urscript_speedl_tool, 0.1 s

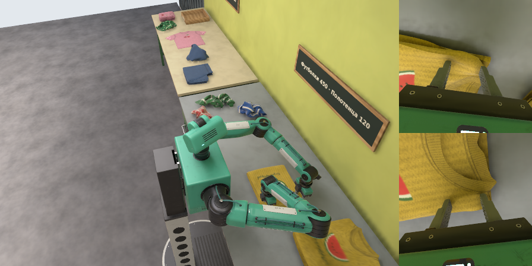R 310 1462 947, 6 100 1, 23 0 -97, 55. L 502 1459 991, -9 100 -3, 23 0 -97, 55. Base. Camera 2297, -4 68 74, 100 6 0

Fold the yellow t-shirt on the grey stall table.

speedl(in_tool([0.001, -0.003, 0.008, 0.00, 0.00, 0.00]), a=5) # right
rq_move(128) # right
speedl(in_tool([0.000, 0.000, 0.000, 0.00, 0.00, 0.00]), a=5) # left
rq_move(128) # left
set_base([0.000, 0.000, 0.00])
